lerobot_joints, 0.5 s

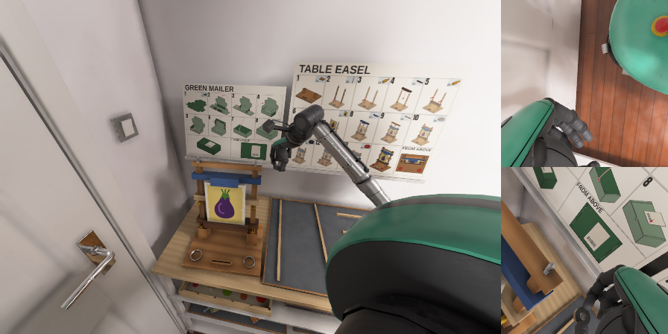R joints 12 56 16 114 52 -98 32, 432 -426 1129, -7 12 -99, 93 -35 -11, 7, tips 18 31 107, 18 61 109, 7 45 65, -10 42 58, -22 41 52. L joints -12 9 5 32 -2 -25 -4, 4 360 482, -68 16 -72, -73 -9 67, 25, tips 15 -27 124, 21 -67 126, 4 -66 125, -12 -68 122, -27 -70 109. Torso joints 371. Base. Head -36 31. Camera 83 -53 1451, 68 -50 -53, -59 -81 1
{"right_j1.pos": 11.8, "right_j2.pos": 56.4, "right_j3.pos": 16.3, "right_j4.pos": 114.3, "right_j5.pos": 52.1, "right_j6.pos": -97.6, "right_j7.pos": 31.6, "right_grip.pos": 8, "right_thumb_x.pos": 18.0, "right_thumb_y.pos": 30.5, "right_thumb_z.pos": 106.7, "right_index_x.pos": 18.5, "right_index_y.pos": 61.2, "right_index_z.pos": 108.6, "right_middle_x.pos": 6.6, "right_middle_y.pos": 44.6, "right_middle_z.pos": 64.8, "right_ring_x.pos": -9.8, "right_ring_y.pos": 41.6, "right_ring_z.pos": 57.6, "right_little_x.pos": -21.7, "right_little_y.pos": 40.8, "right_little_z.pos": 52.5, "left_j1.pos": -11.8, "left_j2.pos": 9.4, "left_j3.pos": 5.4, "left_j4.pos": 32.2, "left_j5.pos": -1.7, "left_j6.pos": -25.0, "left_j7.pos": -4.1, "left_grip.pos": 26, "left_thumb_x.pos": 15.3, "left_thumb_y.pos": -26.7, "left_thumb_z.pos": 124.3, "left_index_x.pos": 20.9, "left_index_y.pos": -66.8, "left_index_z.pos": 125.7, "left_middle_x.pos": 4.2, "left_middle_y.pos": -66.5, "left_middle_z.pos": 124.9, "left_ring_x.pos": -12.4, "left_ring_y.pos": -67.6, "left_ring_z.pos": 121.7, "left_little_x.pos": -27.4, "left_little_y.pos": -69.6, "left_little_z.pos": 109.0, "t1.pos": 371.1, "forward.pos": 0.0, "left.pos": 0.0, "turn_left.pos": 0.0, "pan.pos": -35.9, "tilt.pos": 31.0}

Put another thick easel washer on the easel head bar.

{"right_j1.pos": 42.6, "right_j2.pos": 57.2, "right_j3.pos": -11.2, "right_j4.pos": 104.2, "right_j5.pos": 55.0, "right_j6.pos": -103.0, "right_j7.pos": 35.5, "right_grip.pos": 0, "right_thumb_x.pos": 17.5, "right_thumb_y.pos": 33.1, "right_thumb_z.pos": 105.1, "right_index_x.pos": 19.3, "right_index_y.pos": 55.7, "right_index_z.pos": 106.1, "right_middle_x.pos": 6.7, "right_middle_y.pos": 44.7, "right_middle_z.pos": 64.8, "right_ring_x.pos": -9.9, "right_ring_y.pos": 41.7, "right_ring_z.pos": 57.3, "right_little_x.pos": -21.3, "right_little_y.pos": 40.8, "right_little_z.pos": 52.5, "left_j1.pos": -12.2, "left_j2.pos": 9.4, "left_j3.pos": 5.4, "left_j4.pos": 33.0, "left_j5.pos": -1.6, "left_j6.pos": -25.3, "left_j7.pos": -4.1, "left_grip.pos": 26, "left_thumb_x.pos": 15.4, "left_thumb_y.pos": -26.4, "left_thumb_z.pos": 124.3, "left_index_x.pos": 20.9, "left_index_y.pos": -66.7, "left_index_z.pos": 124.9, "left_middle_x.pos": 4.1, "left_middle_y.pos": -65.8, "left_middle_z.pos": 124.9, "left_ring_x.pos": -12.4, "left_ring_y.pos": -67.5, "left_ring_z.pos": 121.7, "left_little_x.pos": -27.3, "left_little_y.pos": -70.2, "left_little_z.pos": 109.2, "t1.pos": 370.5, "forward.pos": -0.1, "left.pos": 0.0, "turn_left.pos": 0.0, "pan.pos": -35.8, "tilt.pos": 31.1}
